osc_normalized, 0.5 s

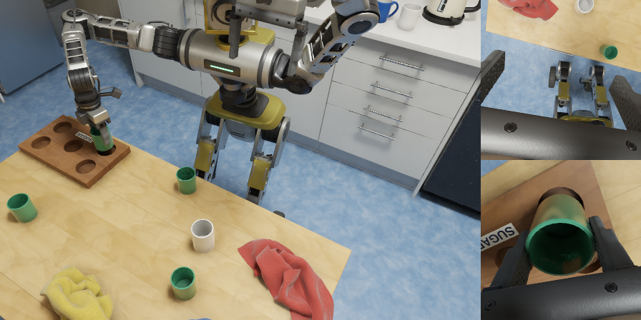R 340 -322 893, 0 0 -100, 34 94 0, 57. L 383 220 1322, 21 -2 -98, -9 -100 0, 110. Base. Camera 960 422 1691, -64 -27 -72, -40 92 1

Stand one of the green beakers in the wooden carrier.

[-0.005, 0.005, -0.036, 0.000, 0.000, 0.000, 0.04, 0.000, 0.000, 0.000, 0.000, 0.000, 0.000, -1.00, 0.000, 0.000, 0.000]
